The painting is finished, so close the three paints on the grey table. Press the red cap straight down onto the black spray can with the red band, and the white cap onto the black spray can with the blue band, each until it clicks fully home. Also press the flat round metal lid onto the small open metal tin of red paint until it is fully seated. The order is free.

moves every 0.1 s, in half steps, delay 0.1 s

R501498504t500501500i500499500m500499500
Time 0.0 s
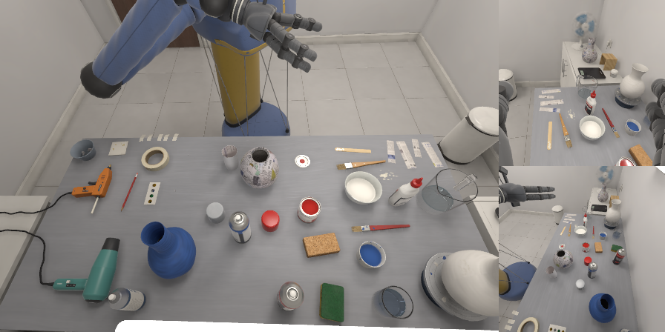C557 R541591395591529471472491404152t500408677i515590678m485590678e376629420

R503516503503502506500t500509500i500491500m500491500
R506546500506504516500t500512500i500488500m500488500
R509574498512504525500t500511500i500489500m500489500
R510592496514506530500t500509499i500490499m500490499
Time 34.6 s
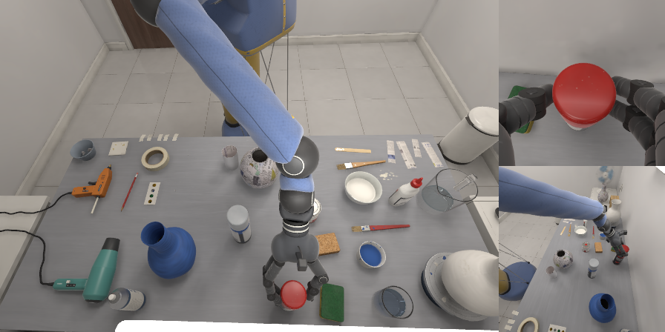C557 R525672259499574433400500502057t500460676i515540678m485541678e459554386

hold
R500494503
hold
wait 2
Rt500523494i500482496m500481496
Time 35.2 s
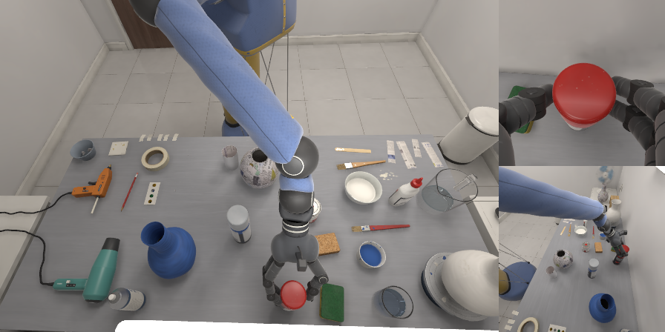C557 R525672259499574433400500502057t500460676i515540678m485541678e459553386

Rt500509498i500493499m500493499
Rt500499500i500501500m500501500
Rt500498500i500502500m500502500
Rt500497500i500503500m500503500
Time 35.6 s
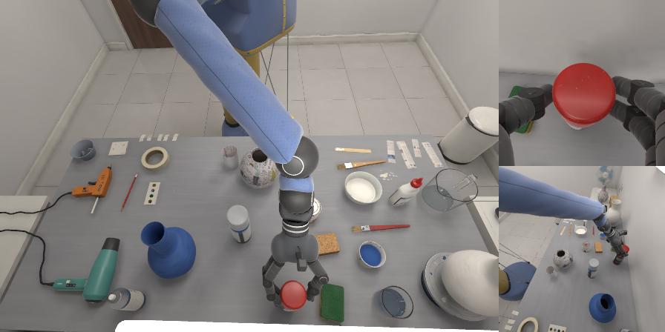C557 R525672259499574433400500501060t500458676i515541678m485542678e459553386

Rt500497500i500504500m500504500
Rt500494500i500505500m500505500
Rm500503500
hold
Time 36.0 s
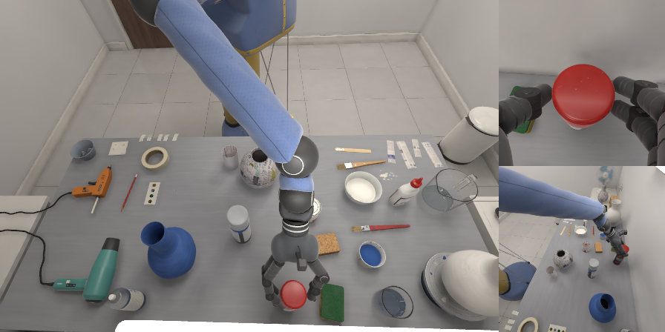C557 R525672259499574433400500501069t500454676i515545678m485546678e459553386

hold
R500494506
R499484514
R499472525
R497458532
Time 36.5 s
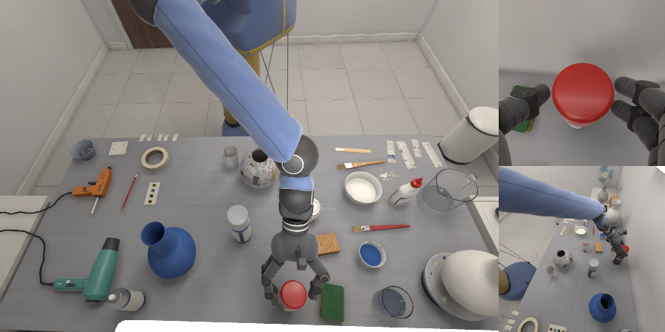C557 R525671260499574433400500501072t500452676i515547678m485547678e458552387

R500448535
R501440537
R504434537e481474515
R502426538e479472516
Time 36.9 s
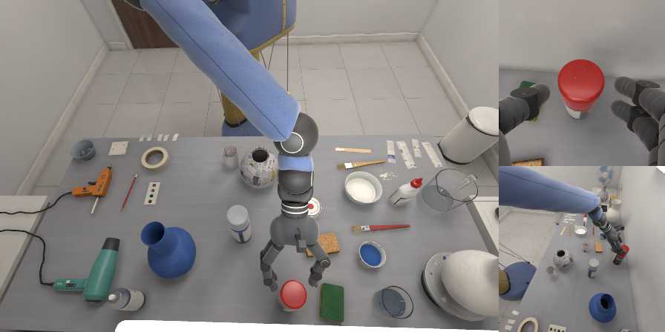C557 R524661267499574432400501501072t500452676i515547678m485547678e452545390

R502424538e481470518
R501432534
R502448528
R502470517
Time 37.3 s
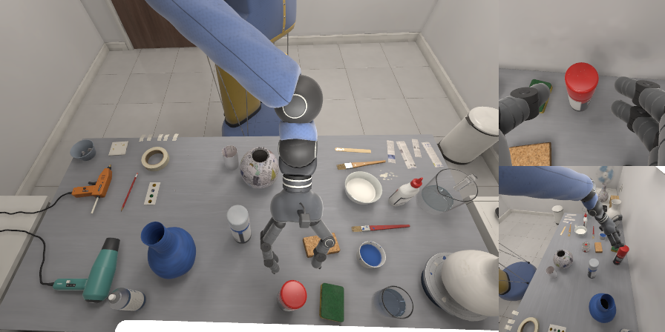C557 R524646274499574432400501501072t500452676i515547678m485547678e446537395

hold
hold
hold
hold
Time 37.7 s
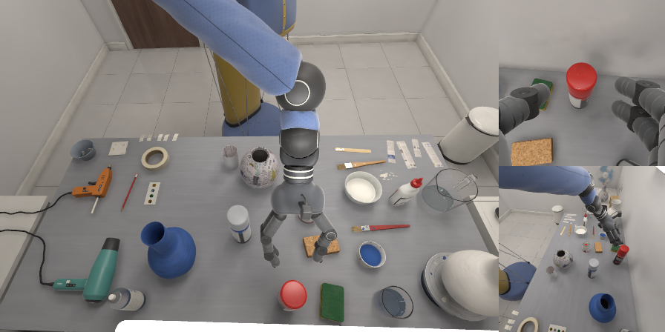C557 R525643276499574433400500502072t500452676i515547678m485547678e446535396

hold
R498492504
R498492504
hold
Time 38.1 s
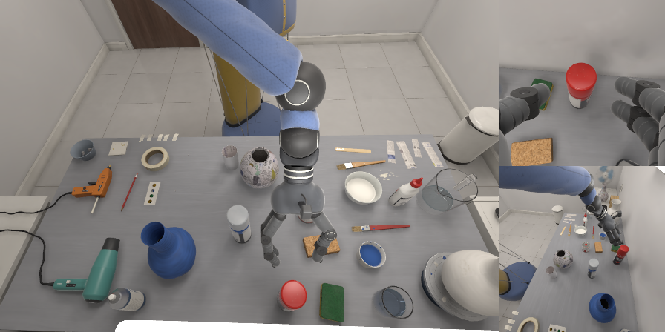C557 R524643276499574433400500502072t500452676i515547678m485547678e446535396

hold
hold
hold
R501494504
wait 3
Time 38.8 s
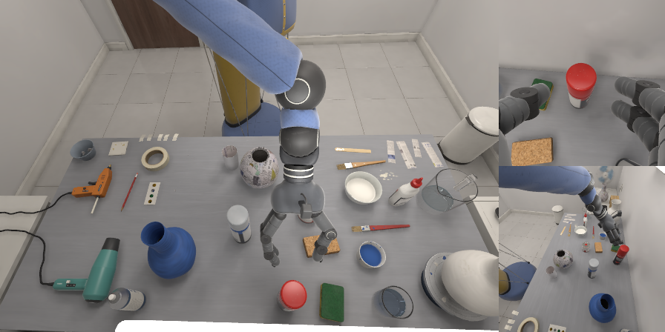C557 R524643276499574433400500502072t500452676i515547678m485547678e446535396

hold
hold
R500496503
hold
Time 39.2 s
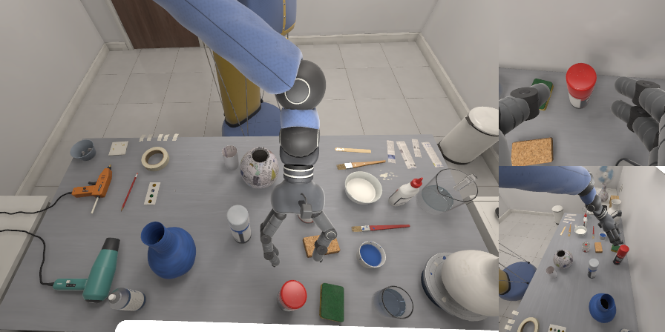C557 R524643276499574433400500502072t500452676i515547678m485547678e446535396

hold
hold
hold
hold
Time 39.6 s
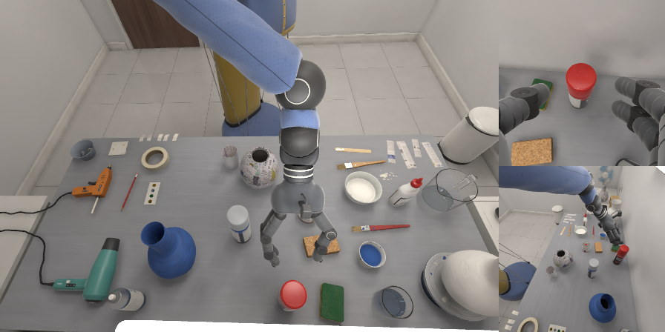C557 R524643276499574433400500502072t500452676i515547678m485547678e446535396

done
